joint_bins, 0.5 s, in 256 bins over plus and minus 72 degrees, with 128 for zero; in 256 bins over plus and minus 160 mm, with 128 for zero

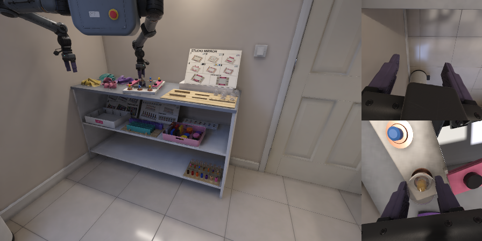R joints 72 -10 -111 26 -66 7 63, 580 -35 885, 0 0 -100, -92 38 0, 46. L joints 86 89 -110 121 -69 -12 87, 301 450 991, 0 0 -100, -53 -85 0, 76. Torso joints 712. Base. Camera -1108 -375 1239, 90 -2 -44, -2 -100 1

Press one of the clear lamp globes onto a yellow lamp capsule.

129 128 120 131 132 134 105 98 128 128 128 128 128 128 128 207 128 128 128 128
